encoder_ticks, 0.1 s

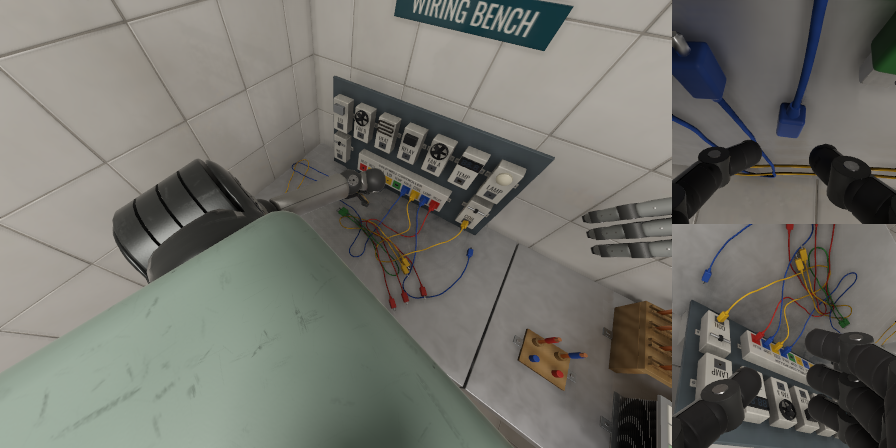R joints 131 41 -108 110 -58 36 22, 504 -73 1298, 5 44 -90, -87 46 18, 27, tips 0 -23 145, 23 21 146, 0 21 146, -23 21 146. L joints 10 35 -15 89 -17 -105 37, 477 514 885, -11 67 -73, -98 -20 -4, 28, tips 0 25 144, 23 -92 138, 0 -21 146, -23 -91 139. Torso joints 858. Base. Camera 100 55 1571, 35 42 -84, 77 -64 0
3535,2510,817,3294,1390,2463,2303,27,0,-23,145,23,21,146,0,21,146,-23,21,146,2165,2450,1872,3060,1854,855,2467,28,0,25,144,23,-92,138,0,-21,146,-23,-91,139,858,0,0,2048

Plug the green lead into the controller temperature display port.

3536,2510,817,3295,1390,2463,2303,27,0,-23,144,23,22,146,0,22,146,-23,22,146,2184,2435,1872,3083,1852,809,2455,29,0,24,145,23,-98,133,0,-22,147,-23,-99,132,858,0,0,2048
